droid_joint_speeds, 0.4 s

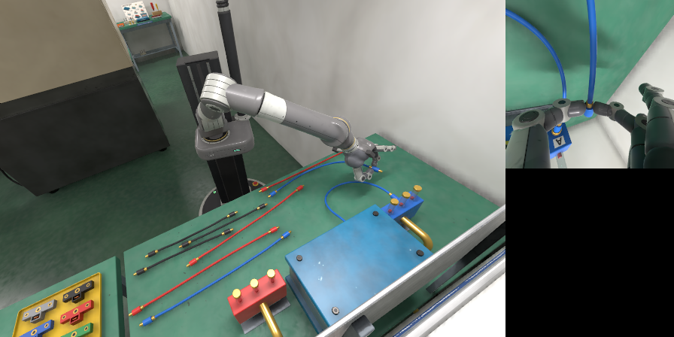R joints -10 48 55 93 -37 28 -64, 475 609 125, 5 64 -77, -57 65 51, 10, tips 0 -18 157, 30 94 177, 0 15 159, -30 102 174. Torso joints 682. Base. Camera 1047 119 811, -72 3 -70, 16 98 -12

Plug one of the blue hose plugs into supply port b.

[0.12, -0.09, -0.28, 0.17, 0.28, -0.65, 0.68, 1.00, 0.000, 0.000, 0.000, 0.000, 0.000, 0.000, 0.000, 0.000, 0.000, 0.000, 0.000, 0.000, 0.000, 0.000, 0.000, 0.000]
